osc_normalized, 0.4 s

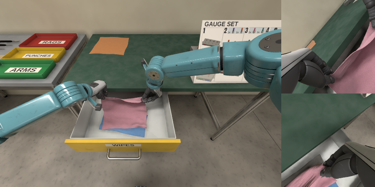R 545 -19 836, -1 60 -80, 21 -78 -59, 0, tips 16 42 126, 22 52 126, 5 45 125. L 550 181 850, 20 -1 -98, -94 26 -20, 0, tips 13 -42 124, 22 -49 125, 6 -51 125. Base. Head 0 49. Camera 166 0 1311, 66 0 -75, 0 -100 0

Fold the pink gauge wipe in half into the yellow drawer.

[-0.001, 0.001, -0.123, 0.003, 0.020, 0.001, 1.00, 0.000, 0.000, 0.000, 0.000, 0.000, 0.000, 0.000, 0.000, 0.000, -0.026, 0.000, -0.159, 0.000, 0.028, 0.000, 1.00, 0.000, 0.000, 0.000, 0.000, 0.000, 0.000, 0.000, 0.000, 0.000, 0.000, 0.000, 0.000, 0.000, 0.000]
